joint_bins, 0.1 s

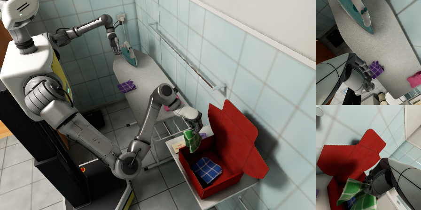R joints 28 41 -30 112 -3 -110 81, 640 -387 254, 16 -22 -96, 59 -76 27, 0, tips 16 37 135, 25 51 135, 7 53 136, -12 51 131. L joints 8 69 5 100 102 -98 107, 503 483 261, 0 -93 -38, 1 -38 93, 22, tips 15 -31 134, 25 -69 136, 7 -70 135, -11 -70 131. Torso joints 898. Base. Camera 283 -881 999, 24 67 -70, 92 -39 -6

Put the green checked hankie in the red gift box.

128 129 133 121 129 131 129 0 128 128 128 128 128 128 128 128 128 128 128 128 128 128 128 128 128 128 128 54 128 128 128 128 128 128 128 128 128 128 128 128 128 128 128 128
